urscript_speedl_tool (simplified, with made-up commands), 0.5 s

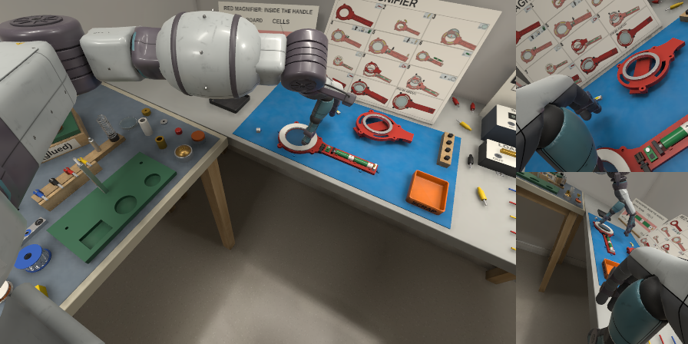R 519 431 106, -17 98 10, -62 -18 76, 38, tips 21 29 153, 30 87 155, 6 87 154. L 169 447 498, 0 100 1, -58 1 -81, 119, tips 21 13 152, 30 -129 154, 6 -129 155. Base. Camera 500, 0 80 60, 100 0 0

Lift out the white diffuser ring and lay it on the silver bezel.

right: speedl(in_tool([0.000, 0.000, 0.000, 0.00, 0.00, 0.00]), a=5)
right: rq_move(174)
right: set_thumb([0.000, 0.000, 0.000])
right: set_index([0.000, 0.000, 0.000])
right: set_middle([0.000, 0.000, 0.000])
left: speedl(in_tool([-0.068, 0.067, 0.018, 0.00, 0.00, 0.00]), a=5)
left: rq_move(0)
left: set_thumb([0.000, 0.000, 0.000])
left: set_index([0.000, 0.000, 0.000])
left: set_middle([0.000, 0.000, 0.000])
set_base([0.000, 0.000, 0.000])
